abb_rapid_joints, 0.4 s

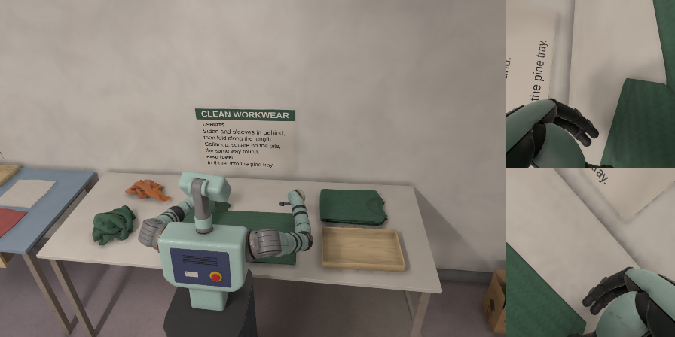R joints 47 33 -15 69 52 -77 36, 655 -301 33, 0 0 -100, 100 0 0, 34, tips 13 16 104, 18 63 105, 3 63 105. L joints 66 19 -37 42 39 -51 2, 735 156 33, 31 38 -87, -80 60 -3, 34, tips 13 -16 104, 18 -63 105, 3 -63 105. Torso joints 239. Base. Camera -1037 -436 1449, 82 17 -55, 17 -98 -6
T_ROB_R: MoveAbsJ [46.8,33.1,-15.0,68.5,51.9,-76.7,36.4], vmax, fine, tool0;
T_ROB_R: g_MoveTo 34.0;
T_ROB_R: Set_thumb [12.8,16.2,104.2];
T_ROB_R: Set_index [17.8,62.7,105.1];
T_ROB_R: Set_middle [3.2,62.8,105.1];
T_ROB_L: MoveAbsJ [66.3,18.7,-37.0,41.9,39.0,-50.6,1.6], vmax, fine, tool0;
T_ROB_L: g_MoveTo 34.0;
T_ROB_L: Set_thumb [13.0,-16.1,104.3];
T_ROB_L: Set_index [17.6,-62.6,105.1];
T_ROB_L: Set_middle [3.1,-62.8,105.4];
Set_torso [238.9];
Set_base [0.0,0.0,0.0];

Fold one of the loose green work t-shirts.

T_ROB_R: MoveAbsJ [46.3,32.5,-15.6,66.8,50.6,-74.0,35.2], vmax, fine, tool0;
T_ROB_R: g_MoveTo 33.9;
T_ROB_R: Set_thumb [12.8,15.5,104.2];
T_ROB_R: Set_index [17.8,62.6,105.0];
T_ROB_L: MoveAbsJ [67.8,16.7,-37.7,34.9,38.9,-45.0,-1.7], vmax, fine, tool0;
T_ROB_L: g_MoveTo 34.1;
T_ROB_L: Set_thumb [12.9,-16.2,104.3];
T_ROB_L: Set_index [17.7,-62.5,105.1];
Set_base [0.2,0.0,0.0];
